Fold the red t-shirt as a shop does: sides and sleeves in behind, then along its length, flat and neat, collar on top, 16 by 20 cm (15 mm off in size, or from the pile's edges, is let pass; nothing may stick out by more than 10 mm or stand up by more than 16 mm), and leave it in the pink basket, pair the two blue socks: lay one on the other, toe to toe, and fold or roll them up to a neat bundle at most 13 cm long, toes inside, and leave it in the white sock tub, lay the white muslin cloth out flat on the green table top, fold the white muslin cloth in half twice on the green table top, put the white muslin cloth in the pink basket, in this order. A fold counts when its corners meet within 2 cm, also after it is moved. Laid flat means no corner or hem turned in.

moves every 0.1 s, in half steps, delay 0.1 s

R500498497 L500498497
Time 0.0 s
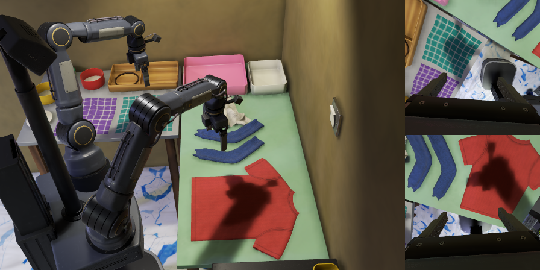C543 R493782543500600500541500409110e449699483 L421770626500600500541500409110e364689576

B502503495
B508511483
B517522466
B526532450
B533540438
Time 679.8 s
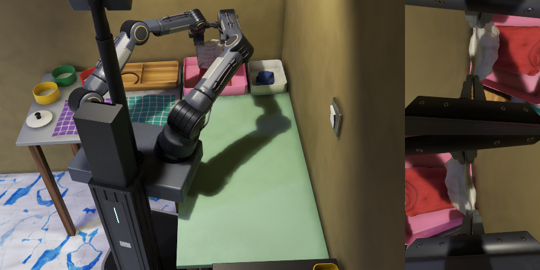C543 R506794727492583555499445583003e516738617 L479794726503584555500555416004e419732644

R503522528 L503522530
R499510514 L499510514502500498500
hold
hold
hold
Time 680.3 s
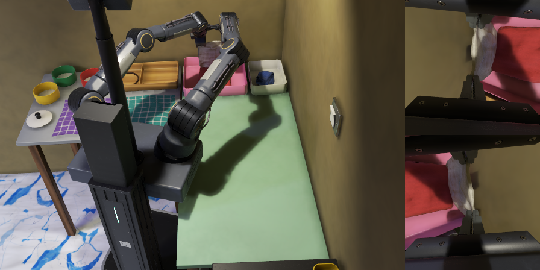C543 R507798732493582557499443582003e514742620 L480798732503582557501557418004e420738646

L498498498
hold
hold
R496496498
hold
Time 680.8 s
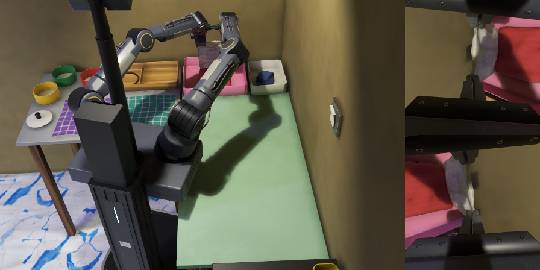C543 R507798732493582557499443582003e514742620 L480798732503582557501557418004e421738646

hold
hold
hold
hold
hold
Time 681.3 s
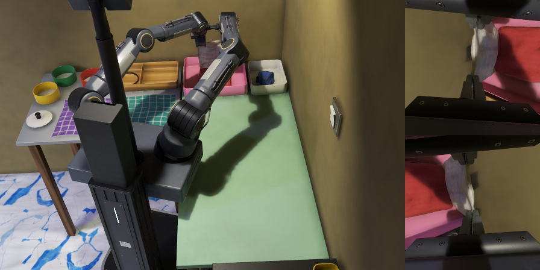C543 R507798732493582557499443582003e514742621 L480798732503582557501557418004e421738646

hold
hold
hold
hold
hold
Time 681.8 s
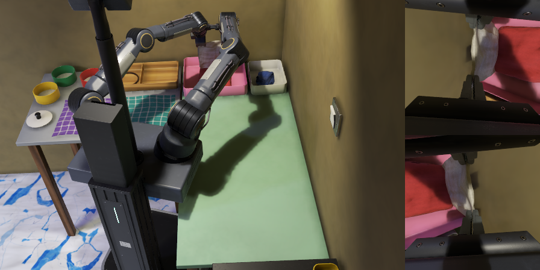C543 R507798732493582557499443582003e514742621 L480798732503582557501557418004e421738646

hold
hold
hold
R496500502504500502500 L496500504504500500500
R497502510506500501500 L497500510506500499500
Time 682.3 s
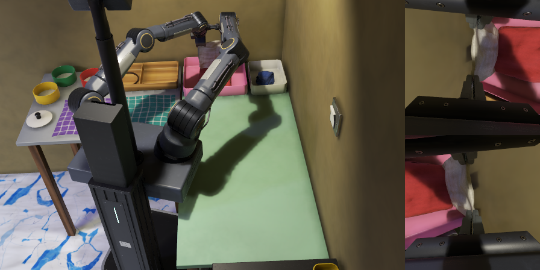C543 R507798733493581558499442582003e514742620 L480798732503582558501558418004e421738646

R498506516508500501500 L498504516508500501500
R498508520510500499500 L496508521510500501500
R500512520512502499500 L496514521512500499500
R498518518510502501500 L496518519512500499500
R499522508508500501500 L497520508
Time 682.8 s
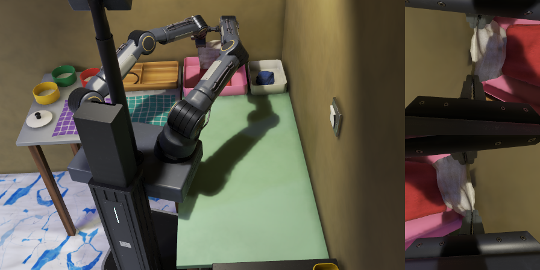C543 R507801738492576564500436577003e514746622 L480801738503576564500564424004e422741646

R498522496 L498522496504498500500
R498518482 L498518482
R497512474e520498484 L499514472502500500500
R499508468 L497506470
R499506468 L499508468
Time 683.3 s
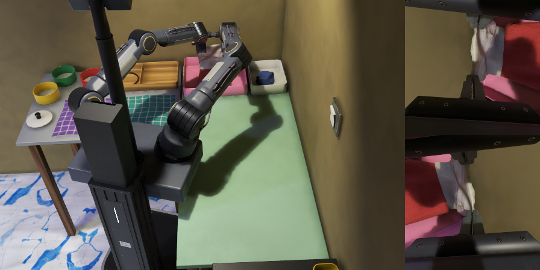C543 R507806734492575566500434575003e518745619 L480806734503575566501566425004e423738645

R499508468 L497508468
R497510470 L497508470
R497510472 L497510470
R497506474 L499508474
R498506478 L498506478
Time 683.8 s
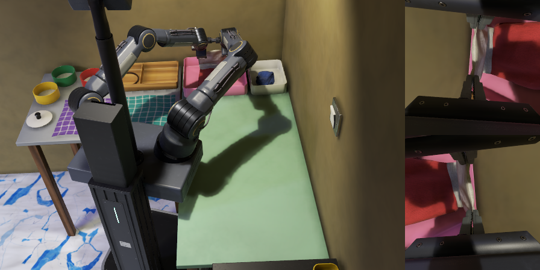C543 R507809727492575566500434575003e522741614 L480809727503575566501566425004e423733641

R496504484 L496504484
L497502490
R498498496
hold
hold
hold
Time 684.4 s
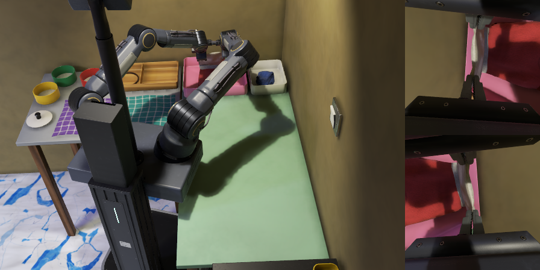C543 R507810725492575565500434575003e523740613 L480810725503575566501566425004e424732640

hold
L494496499
hold
hold
hold
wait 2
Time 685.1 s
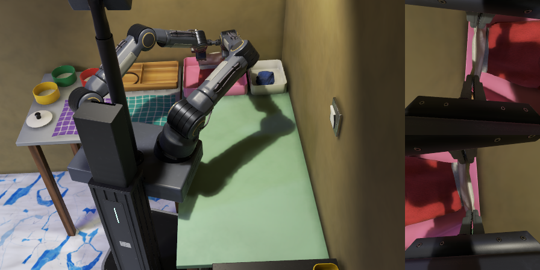C543 R507810725492575565500434575003e523740613 L480809725503575566501566425003e423731640

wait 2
R498490498 L498490498
R500480496502500498500 L500480498
R500472496 L500474498
R498474496500500498500 L500478496
L498486496498500500500
hold
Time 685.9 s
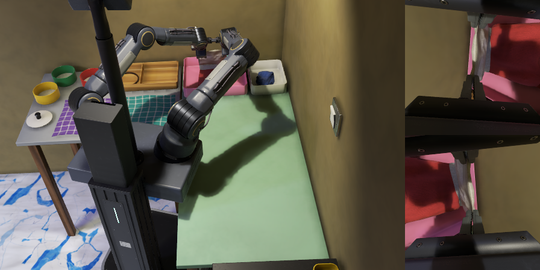C543 R507805724493575566500434575003e522737612 L480805724503575566501566425004e423730640

hold
hold
R498496498
hold
hold
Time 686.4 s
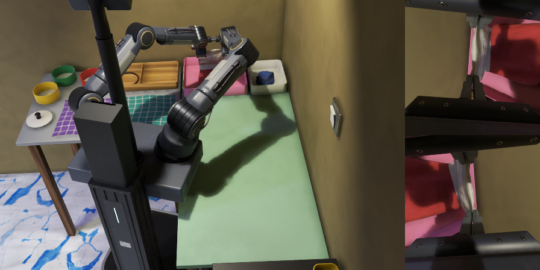C543 R508805725493575565500434575003e522737612 L480805724503576565500565424004e422730640

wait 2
R497498494 L497496494
R499496490 L499494490
R498494484 L498492484502500498500
R498492480500498500500 L498494478
R497492476 L497494476
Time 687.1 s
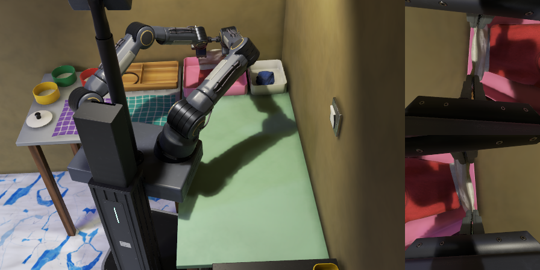C543 R508804723493575565500434575003e523735610 L480804722503575566501566425004e422727638

R498494478 L498496478
R498496480 L496496482
R499498486 L497498486
R499498492 L499498490
R498498496
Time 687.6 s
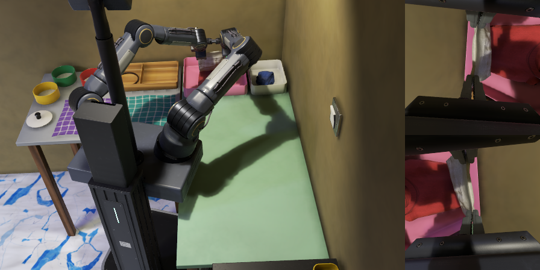C543 R508804718492575565499434576003e525733607 L480804718503575566501566425004e423724636

hold
hold
hold
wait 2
R498500498
R497504494 L498504496
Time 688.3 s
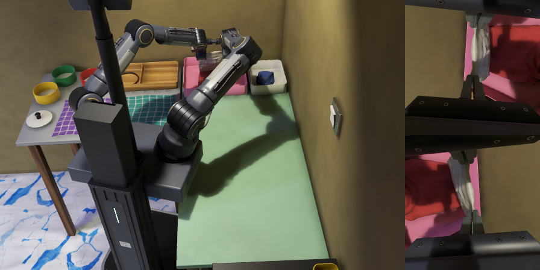C543 R508804718492575565499434576003e525733607 L480804718503575566501566425004e423724636

R497510490 L497510492
R499514486 L499516486
R498520484 L498518482
R498524482 L498524480
R498526478 L498526480
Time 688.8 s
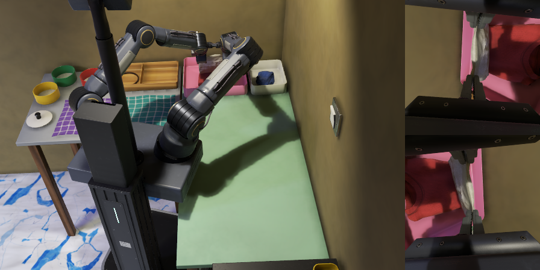C543 R508809715492575565499434576003e525733606 L480808715503575566501566425004e425725634

R497526476 L498526478
R497526476e504502496 L497526476
R497526476e504502496 L497526476
R497526476e502500498 L497526476
R498524478e500498500 L497524476
